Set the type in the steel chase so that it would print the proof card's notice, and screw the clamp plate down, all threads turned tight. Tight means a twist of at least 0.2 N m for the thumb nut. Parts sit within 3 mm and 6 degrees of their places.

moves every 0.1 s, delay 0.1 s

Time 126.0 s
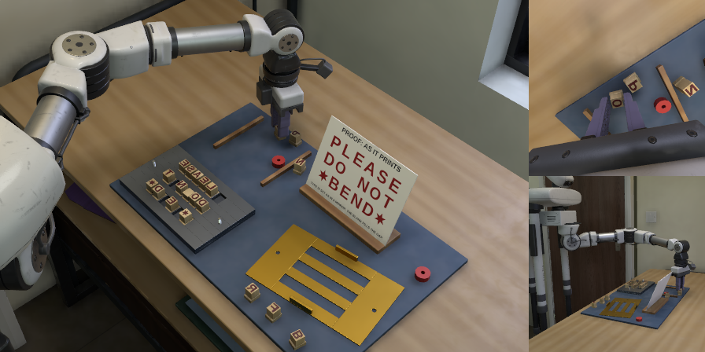C546 R509751528500600500537500407023e428684491

hold
R500501500
R500500500500500499477
hold
hold
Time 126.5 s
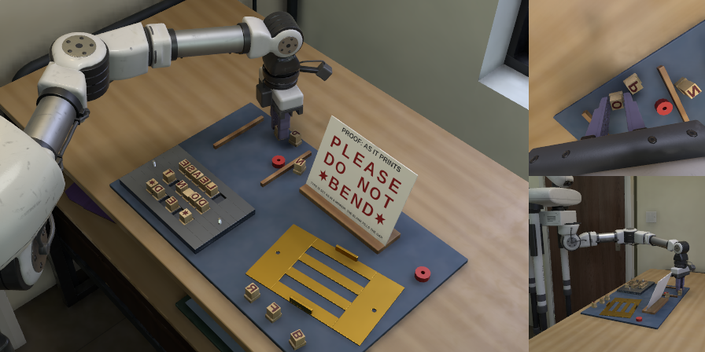C546 R510752528501600500537500407023e427685491

hold
hold
hold
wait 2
R500490500
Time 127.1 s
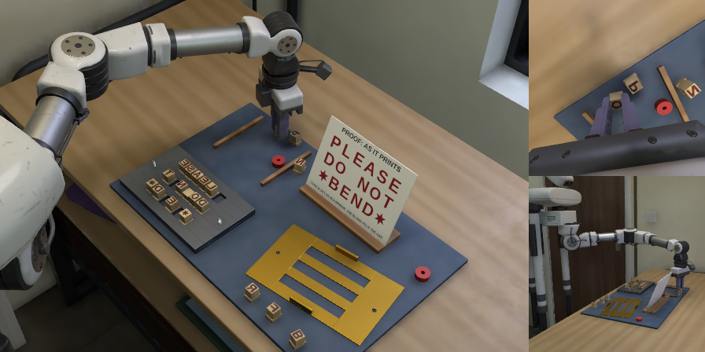C546 R510752528501600500537500407016e427685491

R498480499500499500500
R492473494500491500500
R483475487500481501500
R469484477500465501500
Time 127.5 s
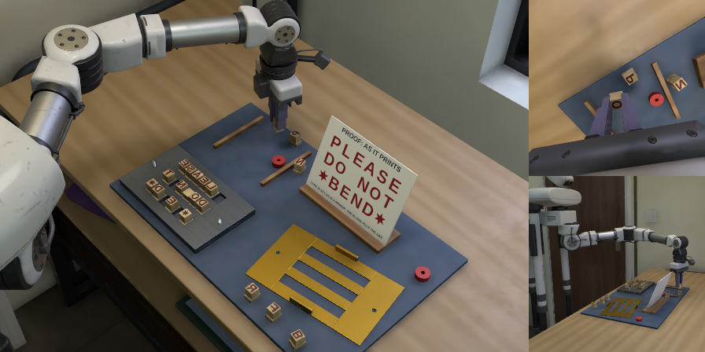C546 R508745526501600501544500410016e425681491

R457493468500452500500e447489499
R449499462500444500500e439489495
R447500460499441500500e439485490
R447501459499440500500e443482486
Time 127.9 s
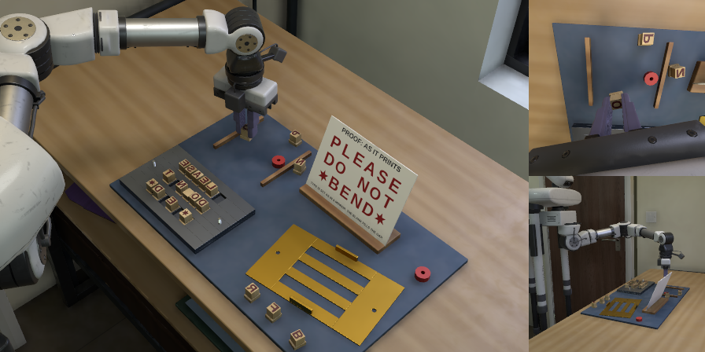C546 R488742512501600502594500465016e400674489

R447501460499440500500
R447500460499441500500
R450500462499444500500
R461500470499455500500
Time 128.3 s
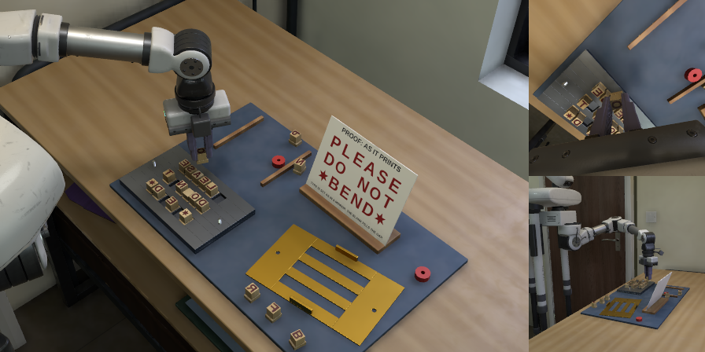C546 R470742498501600502594498535016e384668484

R473502480499469501500
R487508490499484501500
R495514496
R500514499
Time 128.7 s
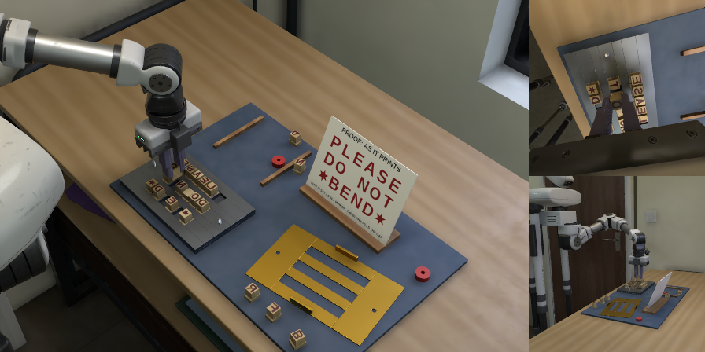C546 R460745491500600501574499567016e373664478

R500510500
hold
hold
hold
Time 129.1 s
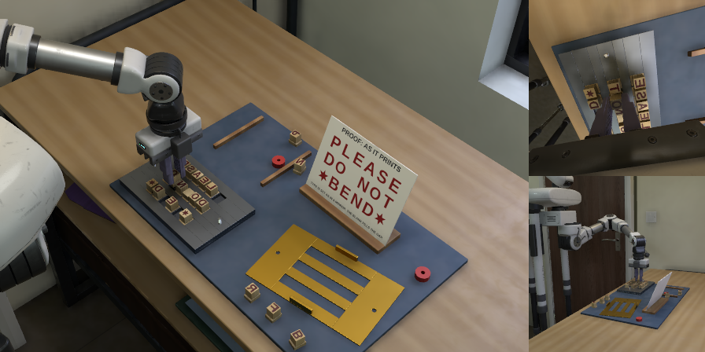C546 R460747491500600501574499567016e374665478

R500502501
R500504501
R500506500
R500506500
hold
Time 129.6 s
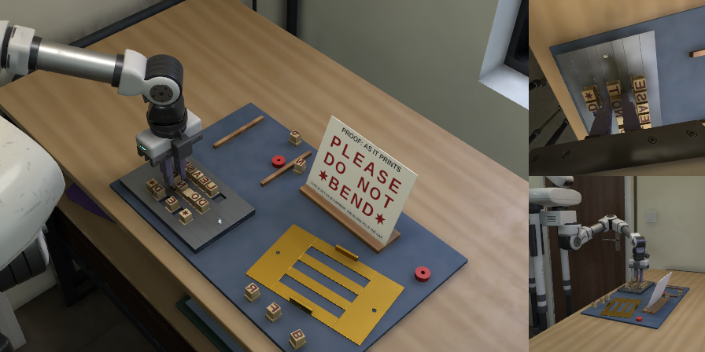C546 R460749491500600501574499567016e374666479

hold
R500502499500500499500
hold
hold
R501502500
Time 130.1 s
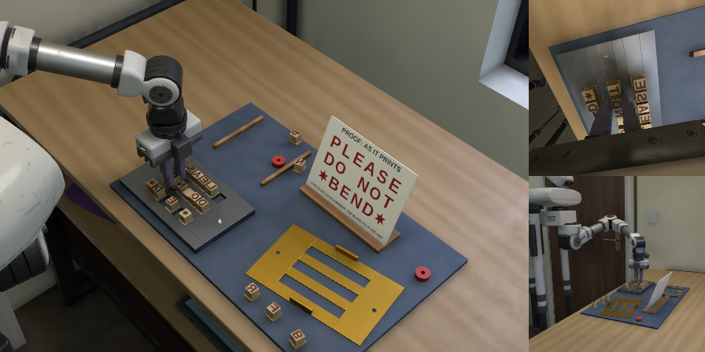C546 R460749491500600502574498567016e374666479

R501502501
hold
R499502501
R499502500
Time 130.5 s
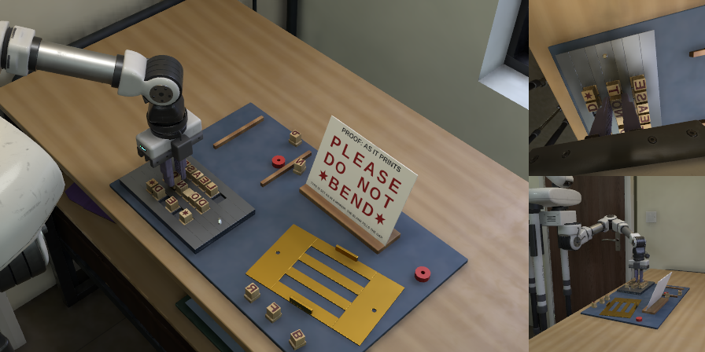C546 R460749491500600501574499567016e374666479

hold
R500503500
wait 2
R501502500
R502501499
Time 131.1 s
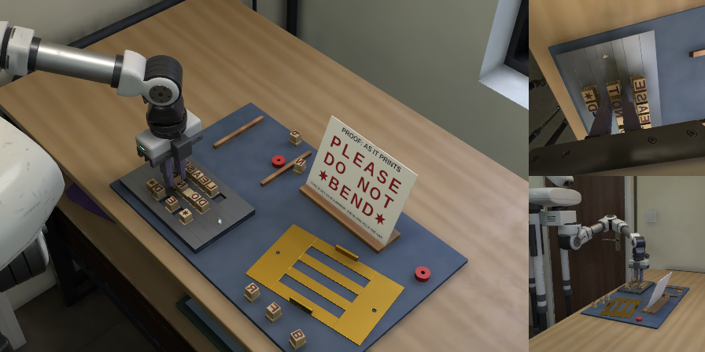C546 R460749491500600502574499567016e374666479

R501501499
R500501499
R499501499
R498500500
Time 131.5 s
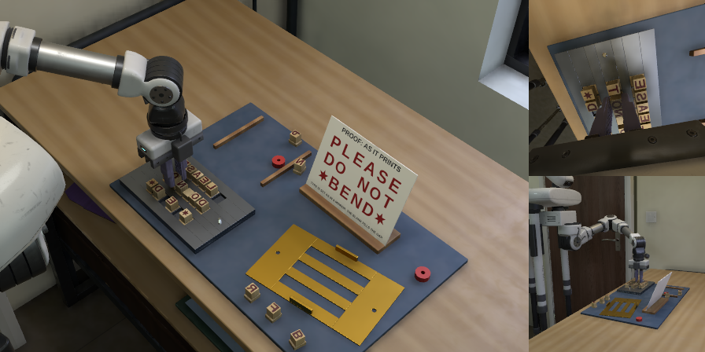C546 R460749491501600501574499567016e374666479

hold
R498500501
R499500502
hold
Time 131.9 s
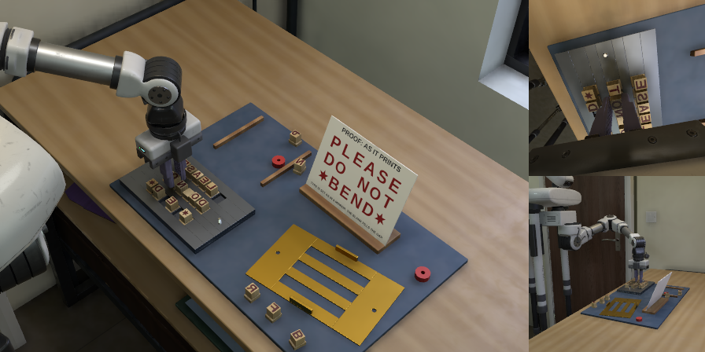C546 R460749491501600501574498567016e373666478

R500500503
hold
R501500502
hold
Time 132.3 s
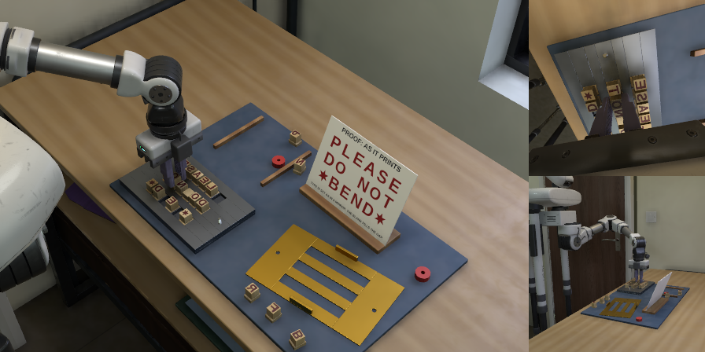C546 R460749491501600501574499567016e374666479

R500501501
hold
R499501501
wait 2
R500503501
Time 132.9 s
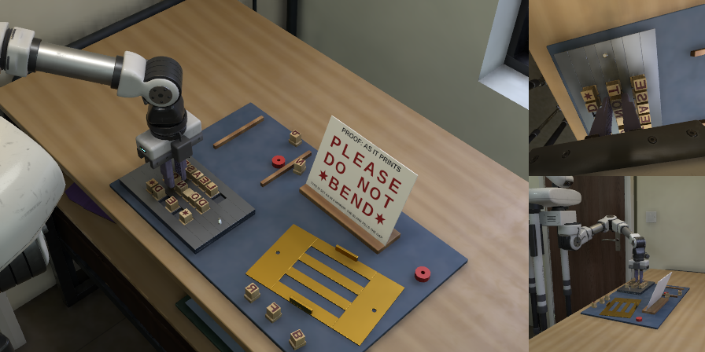C546 R460749491501600501574499567016e374666479

R500505501
R500505501
hold
hold
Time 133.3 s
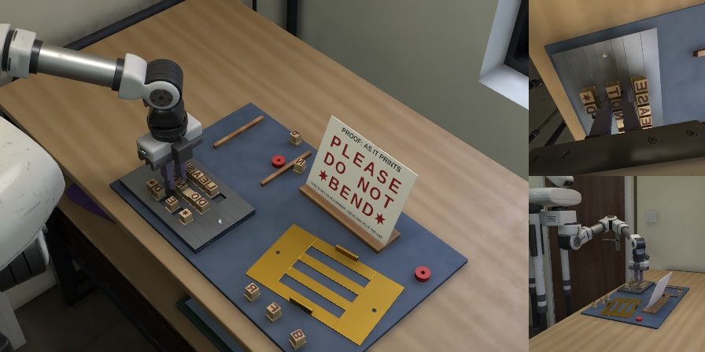C546 R460751491501600501574499567016e374667479

hold
R499501501
R499502501
hold
hold
R500502501500500500514
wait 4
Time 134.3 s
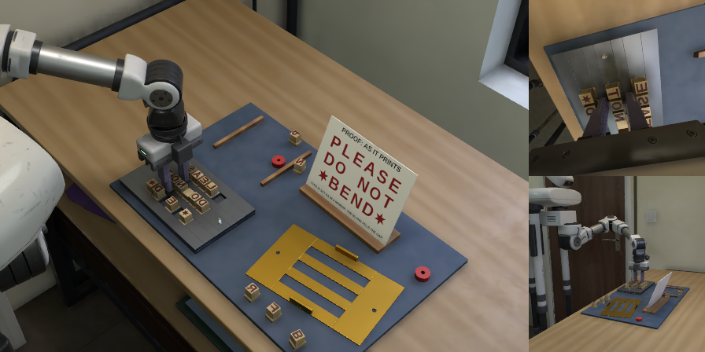C546 R460751491501600501574499567030e374667479

hold
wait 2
R500487500
R501475501500501501500
R508478505501507500500
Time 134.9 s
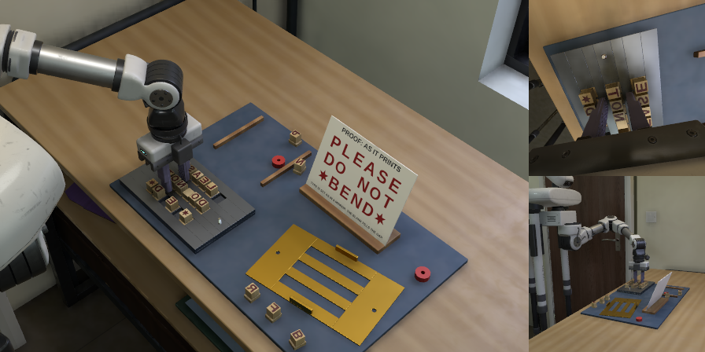C546 R460748491501600501574499567030e374665478

R519491511500515500500
R537500521500527500500
R551501529500538500500e548519525
R559501533500545500500
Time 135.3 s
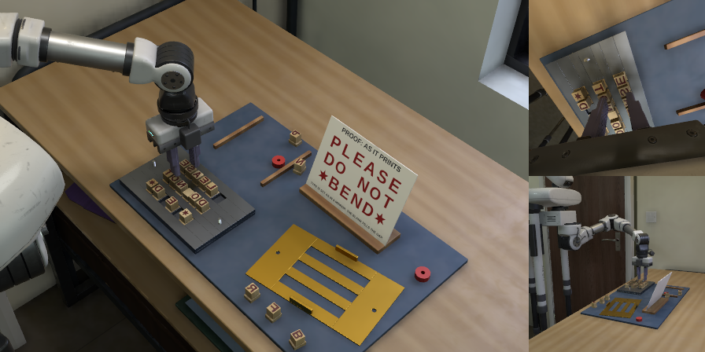C546 R470744497501600501589499545030e385668484

R561500534500546500500
R561500535500547500500
R561501535501547500500
R561501535501546499500
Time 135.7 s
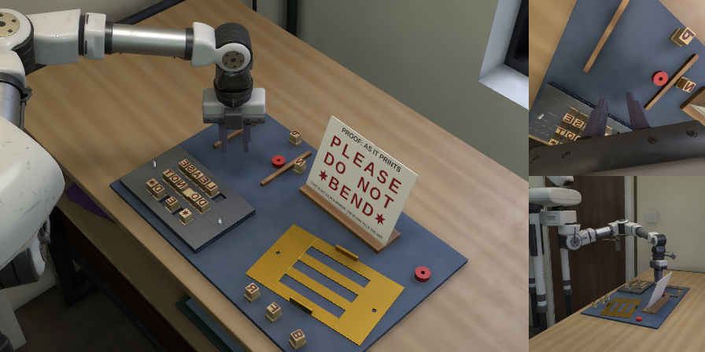C546 R491744508500600500600500491030e404673490

R558501533501544499500
R545504526501535500500
R531507518501524500500
R515508510501512500500
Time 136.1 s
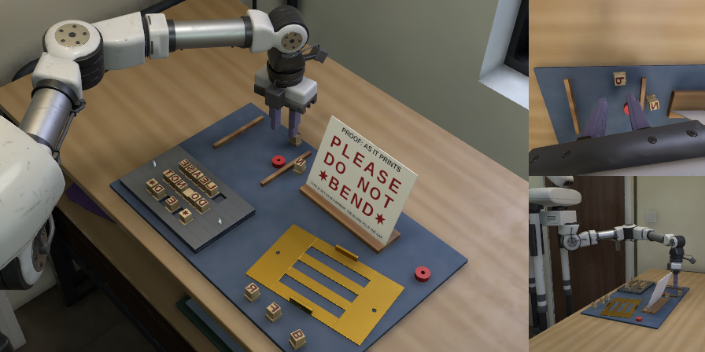C546 R515745521500600500576500435030e432681490

R506506505
hold
R500501500500500499500
hold
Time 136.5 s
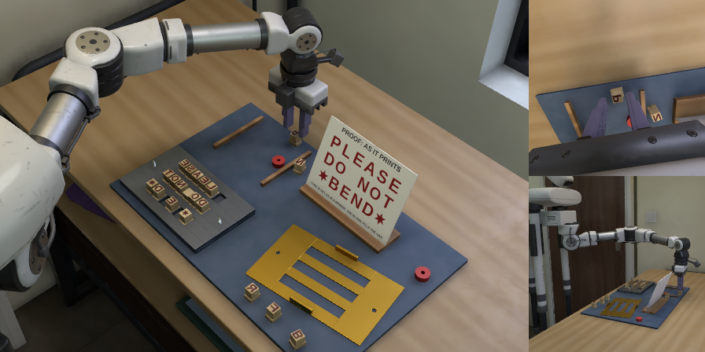C546 R517747523500600501571500430030e434682490

hold
hold
R500507499
R499513498
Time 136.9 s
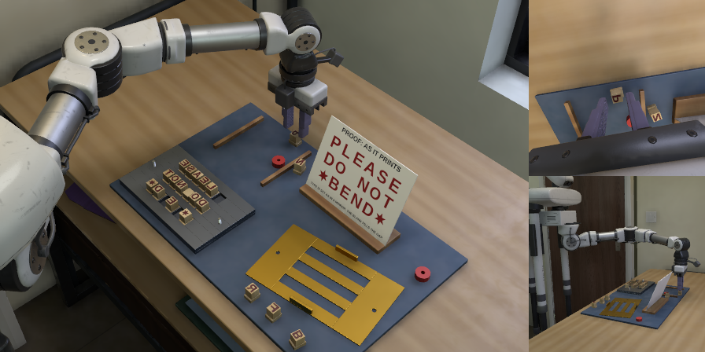C546 R517748523501600501571500430030e433682490

R499515499
R500510500
hold
hold
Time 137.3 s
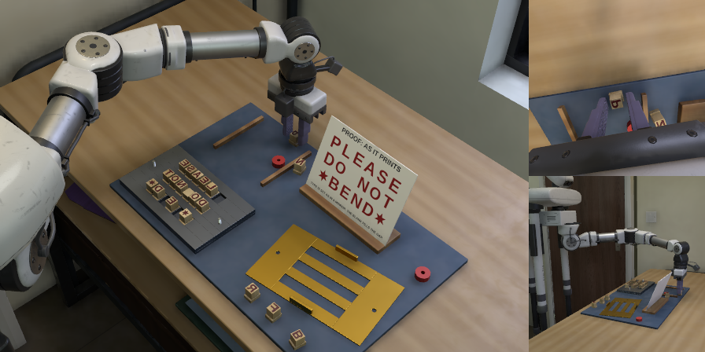C546 R517752523501600500571500430030e433684490

hold
R500500500500500500470
hold
hold
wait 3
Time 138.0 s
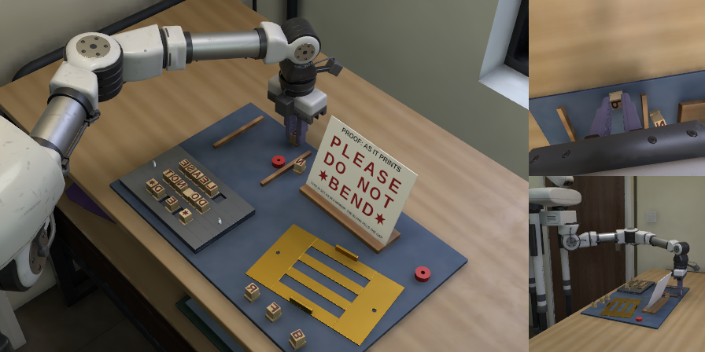C546 R517752523501600500571500430016e433684490

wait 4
R500490500
R499480499500501500500
R494473494500507500500
R487475486500516500500
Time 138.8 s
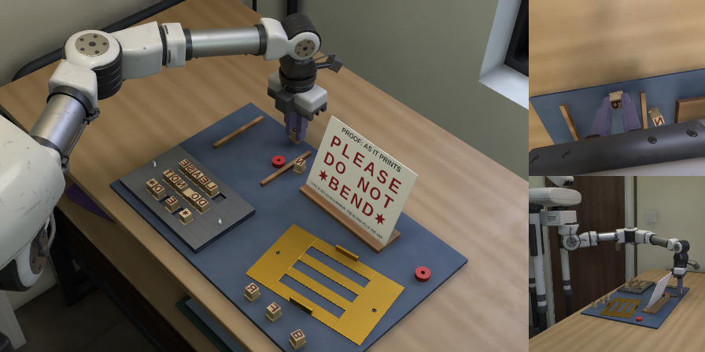C546 R517749523501600501571500429016e433682490

R477484474500530500500
R468493465500541500500
R463499458499547500500
R461500456499550500500
